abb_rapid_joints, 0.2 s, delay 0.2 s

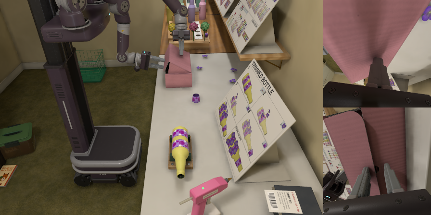R joints -52 75 52 64 50 -84 -81, 425 -1 81, 97 0 -23, -23 -1 -97, 32. L joints -7 55 49 35 47 47 -118, 534 10 136, 0 -54 -84, 100 0 0, 0. Torso joints 827. Base. Camera 529 -1417 777, -7 82 -57, 100 5 -5
T_ROB_R: MoveAbsJ [-51.7,75.5,51.9,64.4,50.1,-83.9,-81.1], vmax, fine, tool0;
T_ROB_R: g_MoveTo 32.4;
T_ROB_L: MoveAbsJ [-7.3,55.0,49.4,34.9,46.7,46.8,-117.7], vmax, fine, tool0;
T_ROB_L: g_MoveTo 0.0;
Set_torso [826.9];
Set_base [0.0,0.0,0.0];

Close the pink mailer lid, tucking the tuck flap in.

T_ROB_R: MoveAbsJ [-51.7,74.3,52.1,65.3,50.3,-83.8,-81.2], vmax, fine, tool0;
T_ROB_R: g_MoveTo 48.2;
T_ROB_L: MoveAbsJ [-7.0,62.4,43.1,30.6,44.5,49.2,-114.7], vmax, fine, tool0;
Set_base [-0.2,0.1,0.0];
